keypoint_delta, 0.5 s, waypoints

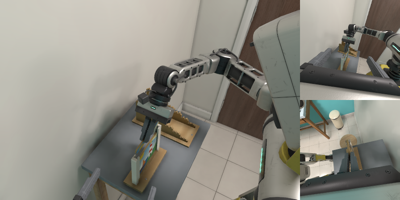R 4 628 466, -30 79 -54, -87 0 49, 5. L -39 461 224, 26 23 94, 96 8 -28, 110. Base. Camera 1685, 2 70 71, 100 -3 0

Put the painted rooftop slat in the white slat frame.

R500510500496499502504499497 L500500500
